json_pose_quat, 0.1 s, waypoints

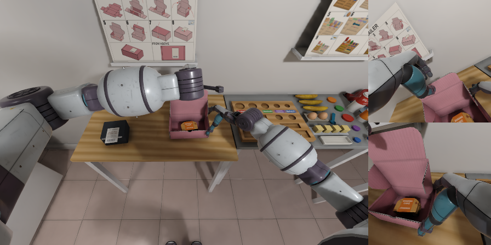R 648 -126 65, -1 62 -79, 100 0 -1, 119, tips 21 -16 151, 30 128 154, 6 127 155. L 676 -28 283, 36 2 -93, -93 -4 -36, 30, tips 22 -33 153, 30 -83 154, 6 -83 154. Base. Head 0 52. Camera 132 0 719, 62 0 -79, 0 -100 0
{"right": {"position": [0.648, -0.126, 0.065], "rotation": [0.234, -0.670, -0.667, -0.226], "gripper": 0.119, "thumb": [0.021, -0.016, 0.151], "index": [0.030, 0.128, 0.154], "middle": [0.006, 0.127, 0.155]}, "left": {"position": [0.676, -0.028, 0.283], "rotation": [0.134, -0.711, 0.678, -0.128], "gripper": 0.030, "thumb": [0.022, -0.033, 0.153], "index": [0.030, -0.083, 0.154], "middle": [0.006, -0.083, 0.154]}, "base": [0.000, 0.000, 0.000], "head": [0.000, 0.907]}

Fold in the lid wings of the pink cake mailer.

{"right": {"position": [0.647, -0.126, 0.061], "rotation": [0.232, -0.670, -0.666, -0.231], "gripper": 0.108, "thumb": [0.017, 0.008, 0.156], "index": [0.031, 0.116, 0.157], "middle": [0.005, 0.114, 0.156]}, "left": {"rotation": [0.136, -0.708, 0.681, -0.129]}, "head": [-0.002, 0.908]}
